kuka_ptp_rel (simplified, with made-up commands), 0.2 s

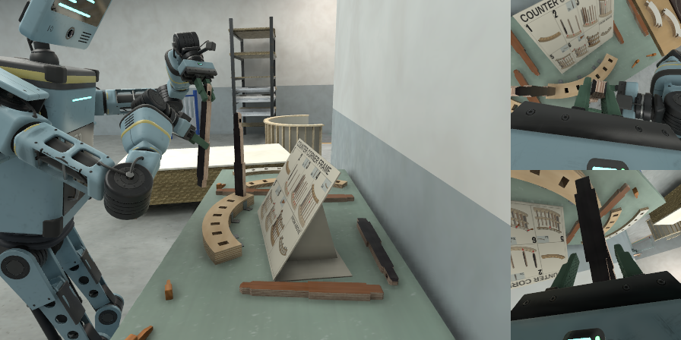R joints 68 24 -55 128 -144 88 -129, 445 -5 269, 63 46 -63, -52 85 10, 62. L joints 96 17 -50 95 -99 94 18, 485 -6 413, 27 -52 -81, -83 -55 8, 18. Torso joints 504. Base. Camera 448 -1075 471, 16 95 -27, 98 -17 -2

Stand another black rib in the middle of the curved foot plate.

R: PTP_REL {A1 -0.83, A2 1.81, A3 2.35, A4 4.03, A5 1.82, A6 2.00, A7 3.25}
R: GRIP(62.7)
L: PTP_REL {A1 0.12, A2 -0.50, A3 -2.05, A4 3.45, A5 -4.27, A6 -0.16, A7 8.23}
L: GRIP(0.5)
